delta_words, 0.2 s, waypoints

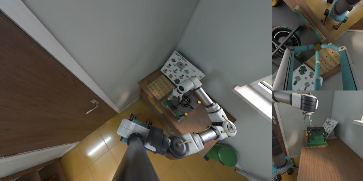R 350 936 289, 0 100 0, -82 0 57, 21, tips 0 -19 198, 18 9 199, -10 5 197. Base. Camera 1137, 0 93 37, 100 0 0

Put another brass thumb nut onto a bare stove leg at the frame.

R right 1 down 1 cw 6 open 1t500499500i501500500m499500500 B500500500
